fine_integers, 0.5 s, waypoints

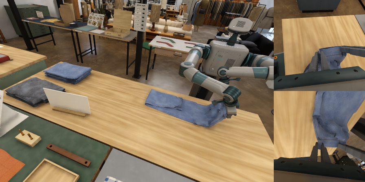R 646 10 976, -32 41 -85, -95 -11 30, 11. L 521 16 973, 27 40 -87, 96 -15 23, 11. Base. Camera 1450 -450 1617, -77 -20 -61, -31 95 8
64561,1035,97571,-21375,20384,8215,1092,52112,1578,97313,-21723,-19656,-7354,1078,0,0,0

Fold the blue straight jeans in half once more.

64370,-2935,102723,-20688,19470,9004,794,52003,-2372,102456,-21210,-18752,-8434,791,7,3,1
